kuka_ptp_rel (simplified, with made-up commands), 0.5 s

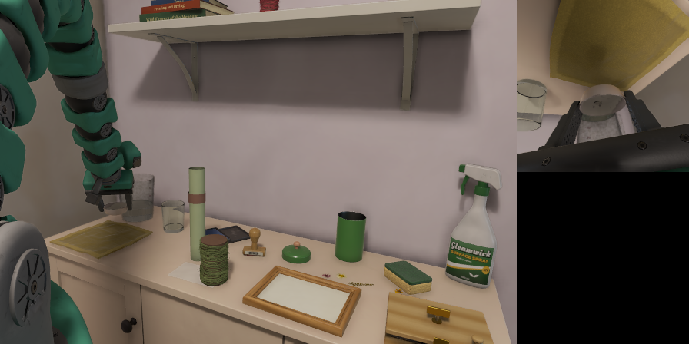R joints -67 16 -1 24 39 0 -38, 295 647 90, 21 51 -83, -93 37 -1, 62. Torso joints 290. Camera 110 -325 404, 54 81 -22, 84 -55 3

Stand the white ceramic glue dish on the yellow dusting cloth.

PTP_REL {A1 -7.29, A2 1.87, A3 6.29, A4 -0.20, A5 -5.24, A6 -2.09, A7 -2.37}
GRIP(58.0)
